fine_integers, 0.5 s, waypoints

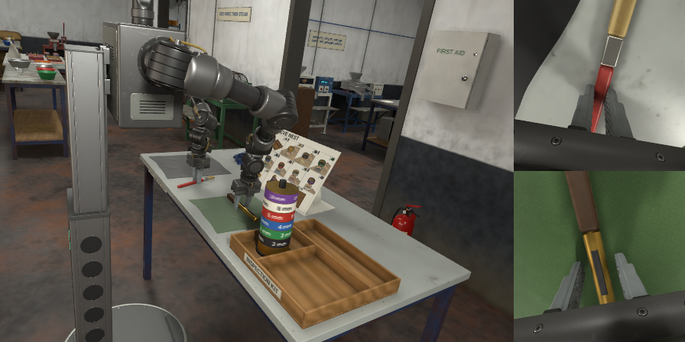R 451 10 17, -2 22 -97, 100 6 0, 40. L 360 306 14, 0 0 -100, 40 -92 0, 15. Base. Camera -175 -1183 654, 47 82 -34, 88 -45 12
45104,1019,1655,-20323,-21588,-2279,4022,36035,30632,1425,30752,6373,-67,1486,0,0,0

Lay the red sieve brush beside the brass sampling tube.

45199,608,5089,-20327,-21588,-2285,4022,36901,28330,7644,30583,7035,-44,29,0,0,-4
